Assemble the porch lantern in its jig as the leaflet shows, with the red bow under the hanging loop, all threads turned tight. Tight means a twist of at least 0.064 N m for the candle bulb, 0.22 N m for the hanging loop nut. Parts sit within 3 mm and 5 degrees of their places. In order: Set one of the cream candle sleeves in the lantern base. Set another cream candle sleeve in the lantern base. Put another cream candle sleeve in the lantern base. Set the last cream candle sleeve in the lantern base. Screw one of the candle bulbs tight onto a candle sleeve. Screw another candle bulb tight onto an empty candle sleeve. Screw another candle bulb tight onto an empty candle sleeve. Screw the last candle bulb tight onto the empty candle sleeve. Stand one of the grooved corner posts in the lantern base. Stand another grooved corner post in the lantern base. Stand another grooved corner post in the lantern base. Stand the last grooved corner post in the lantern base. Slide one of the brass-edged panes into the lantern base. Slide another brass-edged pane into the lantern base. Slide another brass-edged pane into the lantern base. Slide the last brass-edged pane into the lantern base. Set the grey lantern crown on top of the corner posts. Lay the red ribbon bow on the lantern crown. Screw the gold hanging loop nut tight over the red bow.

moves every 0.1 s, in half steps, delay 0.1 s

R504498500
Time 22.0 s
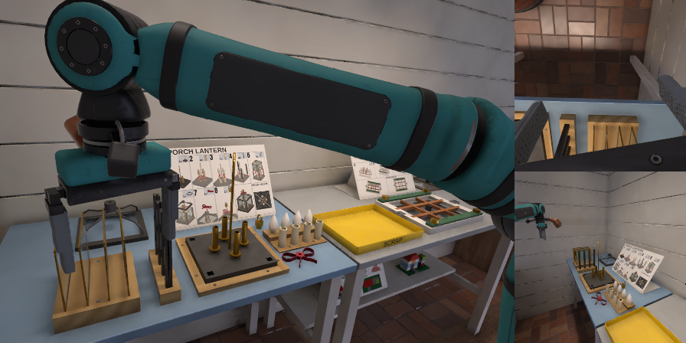C519 R463558329500600500426500433110

B502496500
B507486500
B515472501
B522459501
B527450501
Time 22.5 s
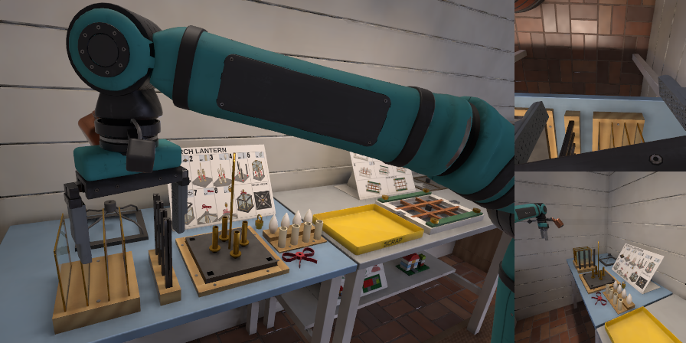C519 R466558337500600500426500433110

R502496500 B529446501
B529446502
B526451501
B521460501
B514473500
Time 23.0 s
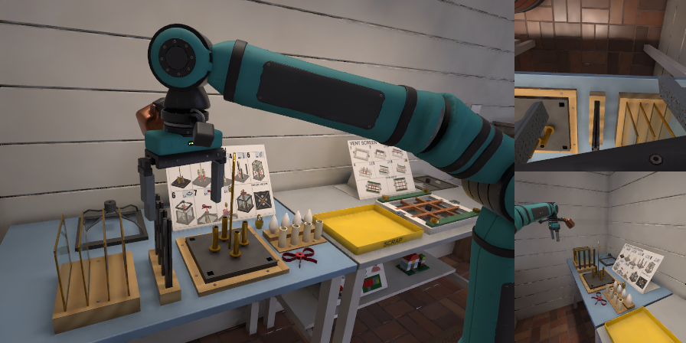C519 R476557364500600500426500433110

B507487500
hold
hold
hold
hold
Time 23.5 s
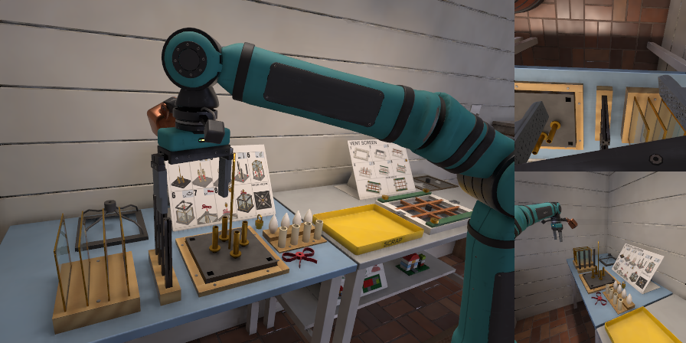C519 R477558368500600500426500433110

hold
hold
hold
R513506515498490498460
R522518531496478496460
R536532556493462492460
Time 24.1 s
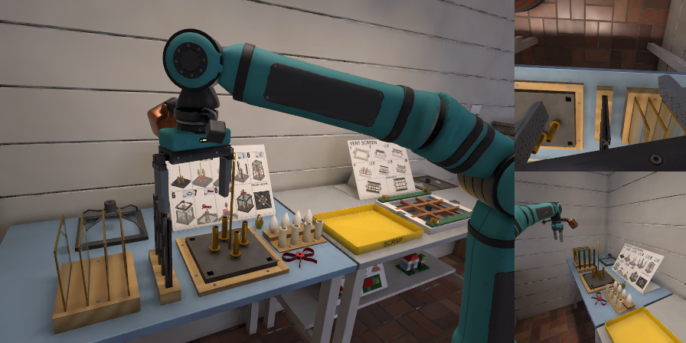C519 R478558370501600500428500431110

R547544571493452490500
R556552586493442488500
R563556594493436486500
R563560600493434484460
R563560602495432484460
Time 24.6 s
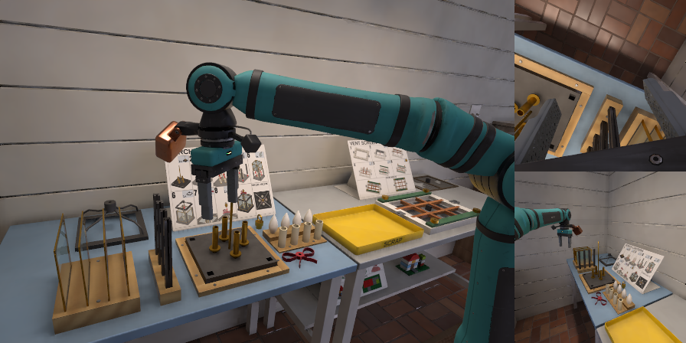C519 R489569387510599496461500408072

R565560604497432484477
R565560604501432484500
R565560604503432484500
R564562606503432484500
R564560606505432484500
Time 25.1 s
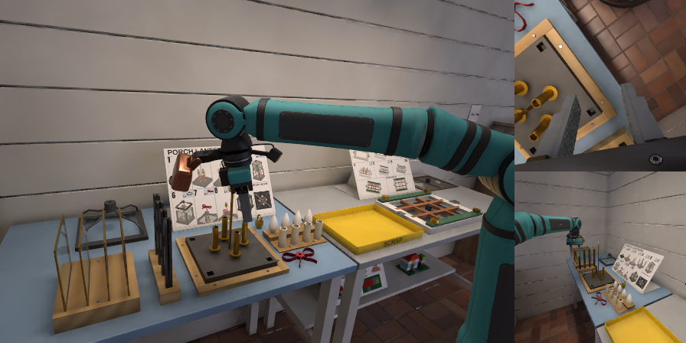C519 R502583409523597503512500401041

R562560608507432483500
R560560608509432483500
R560560608511430485500
R558560610513430487500
R558558610513430489500
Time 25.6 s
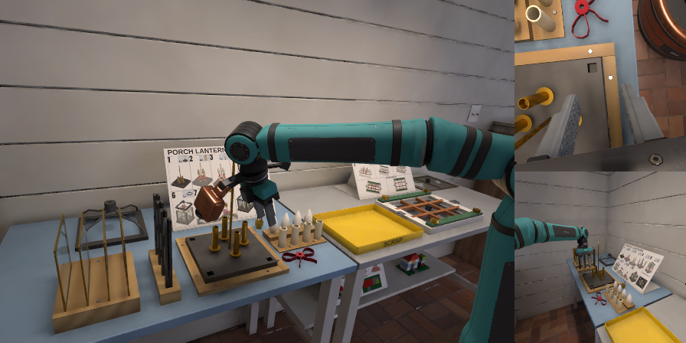C519 R515597433529593521560499420041

R556558608515432489500
R554558607515434491500
R547556597516440493500
R540552583514450495500
R528546562510466497500
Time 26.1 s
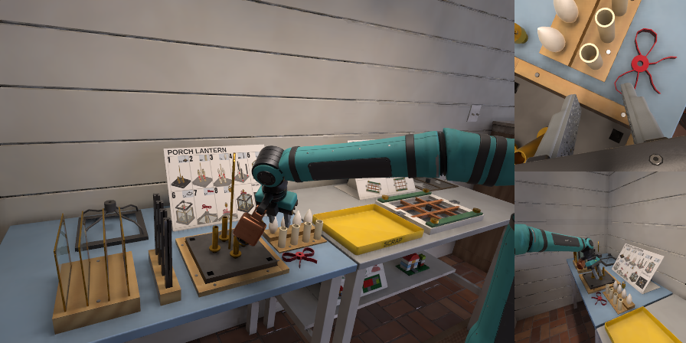C519 R527611456520588542591499458041

R517540543506482500500
R508524522
R503510510502498502500
hold
hold
